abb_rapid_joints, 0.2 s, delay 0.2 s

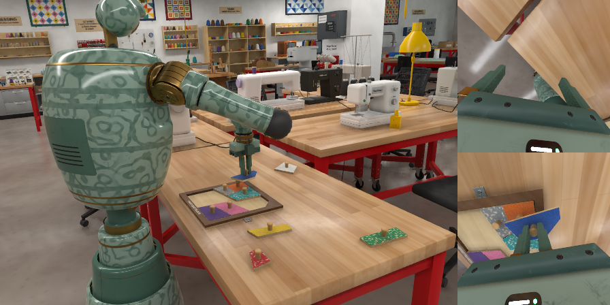R joints 46 60 -62 118 93 -103 25, 381 -286 77, 1 0 -100, 87 -50 1, 15. L joints 47 -17 38 96 29 -158 26, 484 336 135, 1 0 -100, 0 -100 0, 110. Torso joints 348. Base. Camera -747 -898 547, 82 50 -29, 50 -86 -5
T_ROB_R: MoveAbsJ [46.5,59.8,-62.3,117.9,93.2,-103.4,25.5], vmax, fine, tool0;
T_ROB_R: g_MoveTo 15.5;
T_ROB_L: MoveAbsJ [47.1,-17.3,37.6,95.9,28.7,-158.1,25.7], vmax, fine, tool0;
T_ROB_L: g_MoveTo 110.0;
Set_torso [348.5];
Set_base [0.0,0.0,0.0];

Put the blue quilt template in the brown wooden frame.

T_ROB_R: MoveAbsJ [31.3,85.8,-61.5,132.1,83.0,-78.9,20.3], vmax, fine, tool0;
T_ROB_R: g_MoveTo 0.2;
T_ROB_L: MoveAbsJ [47.0,-17.2,37.5,95.9,28.7,-158.0,25.7], vmax, fine, tool0;
Set_base [-0.1,-0.1,0.0];
